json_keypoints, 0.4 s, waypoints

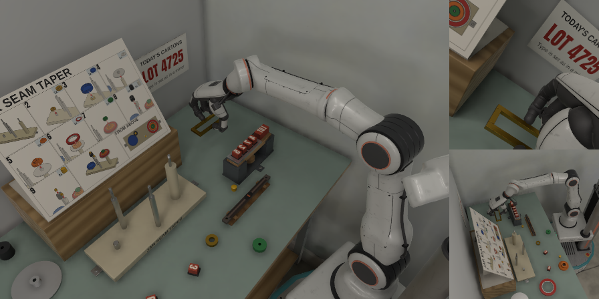R 698 56 111, 4 0 -100, 99 15 4, 23, tips 24 35 155, 24 95 157, 9 64 90, -15 60 80, -31 59 72. Camera -52 585 920, 55 -44 -71, -63 -78 -1
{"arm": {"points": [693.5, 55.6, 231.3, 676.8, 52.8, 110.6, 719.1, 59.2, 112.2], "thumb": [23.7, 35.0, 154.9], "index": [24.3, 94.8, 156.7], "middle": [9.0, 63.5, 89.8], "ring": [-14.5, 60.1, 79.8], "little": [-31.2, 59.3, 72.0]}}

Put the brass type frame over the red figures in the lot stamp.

{"arm": {"points": [594.2, 31.7, 263.3, 582.5, 29.4, 143.1, 609.8, 34.5, 143.5], "thumb": [24.4, 42.4, 152.8], "index": [25.5, 87.1, 154.1], "middle": [9.0, 63.6, 89.8], "ring": [-14.9, 60.4, 79.6], "little": [-30.4, 58.9, 72.3]}}
